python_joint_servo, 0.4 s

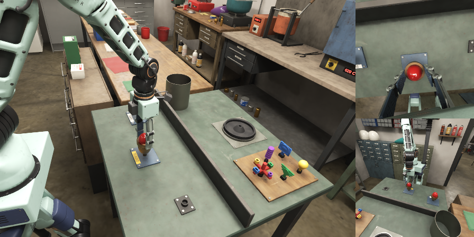R joints 8 24 34 121 -20 40 -160, 405 148 92, 0 1 -100, 32 -95 -1, 57. Torso joints 408. Base. Camera 316 -476 635, 26 77 -58, 96 -27 8
arm.servo_j([0.133, 0.425, 0.586, 2.115, -0.354, 0.695, -2.784])
arm.gripper.move(0.057)
torso.move(0.408)
base.move(0.000, 0.000, 0.000)

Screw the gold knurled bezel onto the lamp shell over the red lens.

arm.servo_j([0.125, 0.437, 0.578, 2.117, -0.365, 0.682, -2.775])
arm.gripper.move(0.051)
